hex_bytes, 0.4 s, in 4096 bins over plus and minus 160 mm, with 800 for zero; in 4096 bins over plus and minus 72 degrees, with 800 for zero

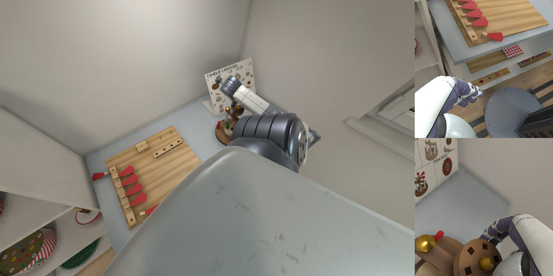R 170 545 580, -1 100 1, 80 0 60, 66, tips 15 7 125, 24 87 125, 6 88 125, -10 43 56, -22 42 50. L -262 515 -301, 68 74 1, 41 -37 -83, 96, tips 15 12 123, 21 -106 124, 4 -106 125, -13 -107 122, -28 -104 102. Base. Head -58 55. Camera 1522, 0 82 57, 100 0 0

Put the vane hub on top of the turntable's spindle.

8008018BD800800800774800800800800800800800800800800800800800800800800800800800800800000800800800800800800800800800800800800800800800800800800800800
